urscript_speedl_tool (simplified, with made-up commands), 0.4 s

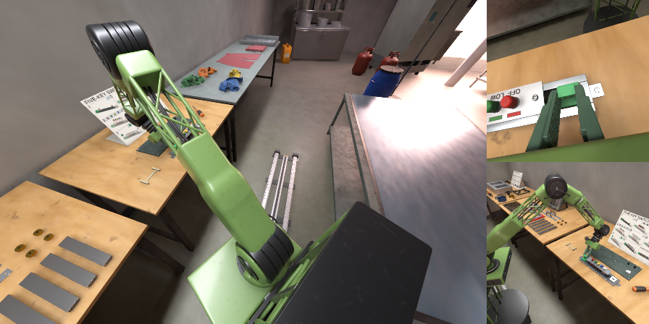R -396 640 703, 64 74 -20, -31 1 -95, 23. Base. Camera 676, 0 74 68, 100 0 0

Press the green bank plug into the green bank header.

speedl(in_tool([-0.013, -0.001, 0.017, 0.00, 0.00, 0.00]), a=5)
rq_move(220)
set_base([0.000, 0.000, 0.000])
